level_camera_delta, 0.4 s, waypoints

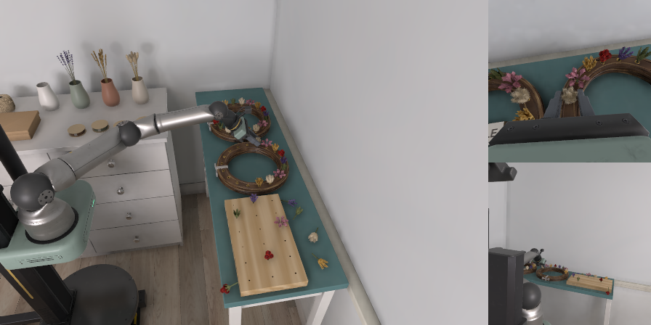R 74 873 1114, 71 70 7, 10 0 -100, 30. Base. Camera 928, 2 67 74, 100 -2 0

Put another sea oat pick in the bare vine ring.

R498453489500500500500 B500500500
